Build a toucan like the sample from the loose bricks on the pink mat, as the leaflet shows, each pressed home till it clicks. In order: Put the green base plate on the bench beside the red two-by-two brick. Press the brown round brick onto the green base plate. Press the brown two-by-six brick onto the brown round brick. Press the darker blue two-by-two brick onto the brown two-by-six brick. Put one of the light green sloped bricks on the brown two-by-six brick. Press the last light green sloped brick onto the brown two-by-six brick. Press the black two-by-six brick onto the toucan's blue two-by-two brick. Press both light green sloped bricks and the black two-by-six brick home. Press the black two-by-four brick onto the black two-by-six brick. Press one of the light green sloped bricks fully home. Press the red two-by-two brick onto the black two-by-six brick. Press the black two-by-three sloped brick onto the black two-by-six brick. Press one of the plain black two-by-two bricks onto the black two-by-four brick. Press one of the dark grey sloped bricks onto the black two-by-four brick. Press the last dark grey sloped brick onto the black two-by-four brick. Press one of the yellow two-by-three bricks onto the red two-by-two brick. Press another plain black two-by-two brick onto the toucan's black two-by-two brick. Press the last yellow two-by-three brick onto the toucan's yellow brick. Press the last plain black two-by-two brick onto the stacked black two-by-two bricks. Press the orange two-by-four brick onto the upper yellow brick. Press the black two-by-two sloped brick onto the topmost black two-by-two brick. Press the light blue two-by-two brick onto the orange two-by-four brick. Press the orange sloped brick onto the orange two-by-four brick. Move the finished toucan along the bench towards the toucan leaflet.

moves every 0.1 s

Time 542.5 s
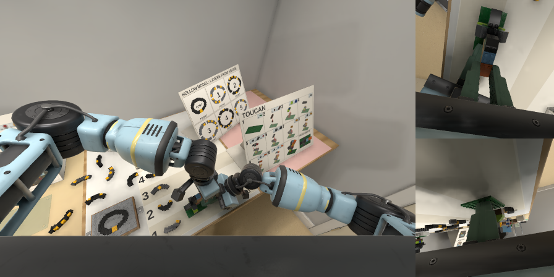C548 R496646296427566481526501404000e603599271 L497628298500600501449499586015e422554303 E500548

hold
hold
R502511499 L497505499499500502500
R502514499 L496506499499500503500
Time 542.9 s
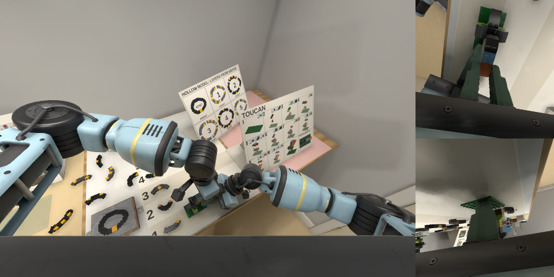C548 R496646296427565481526501404000e603600271 L497628298499600501449499586015e422554303 E500548

L496507499499500503500
L495507498
R503514499 L495507498498500502500
hold
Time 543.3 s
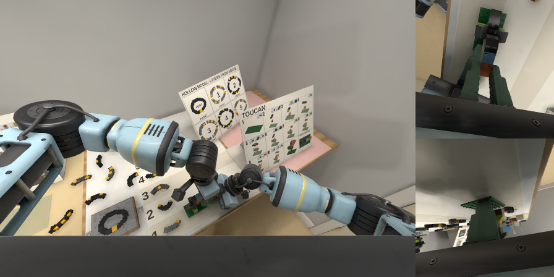C548 R496647296426565481527501404000e603600271 L496629298498600500449499586015e422554303 E500548

hold
L497504499499500500500
L499501500500500498500
L500500500
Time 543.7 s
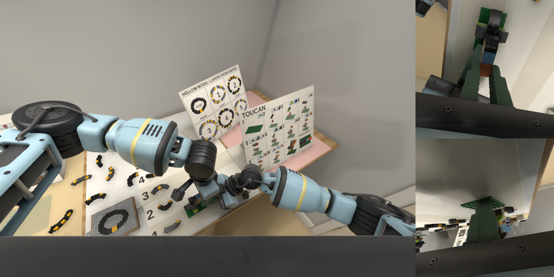C548 R496646296426565481527501404000e603600271 L497628298500600501449500586015e422554303 E500548

hold
hold
hold
L500499501
hold
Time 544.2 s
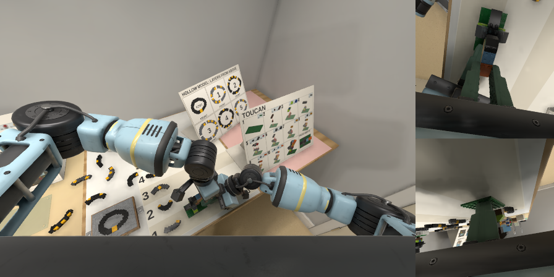C548 R496646296426565481527501404000e603600271 L497628298500600500449500586015e422554303 E500548

L500498501
hold
hold
hold
hold
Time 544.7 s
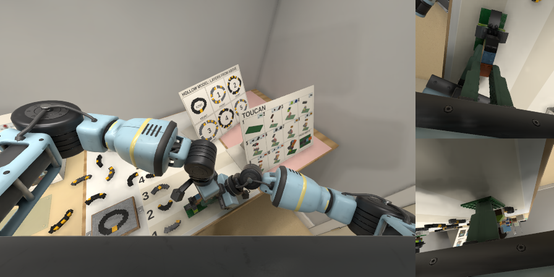C548 R496647296426565481527501404000e603600271 L497628298500600500449500586015e422554303 E500548

L501500501
L500501501
hold
L500501501
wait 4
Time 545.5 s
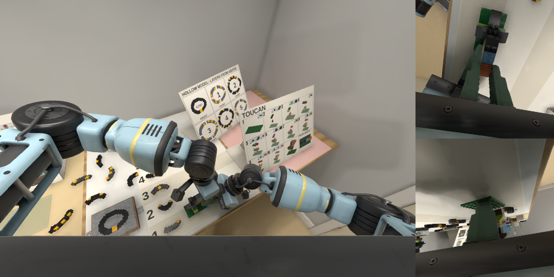C548 R496647296426565481527501404000e603600271 L497628298500600500449500586015e422554303 E500548

hold
L500502502
hold
L500501501
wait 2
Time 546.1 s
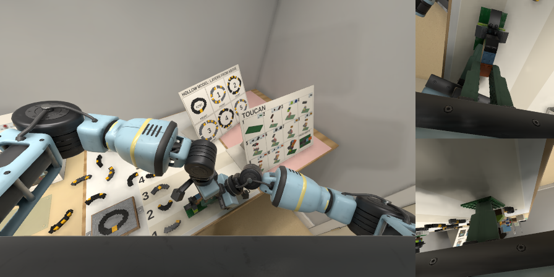C548 R496647296426565481527501404000e603600271 L497628298500600500449500586015e422554303 E500548

R503516499 L498503500499500501500
R503517499 L497505499
R503519499 L496506499499500502500
R503520499 L495508498
